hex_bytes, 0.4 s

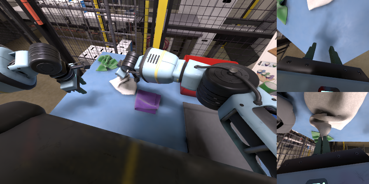R -109 399 449, -39 72 57, -54 32 -78, 3. L -283 374 296, -1 97 24, 24 24 -94, 44. Base. Head 14 54. Camera 501, 0 81 58, 100 0 0

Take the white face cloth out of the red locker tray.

89181C8307DF84D7F5D55800800800800800800995800800800800800
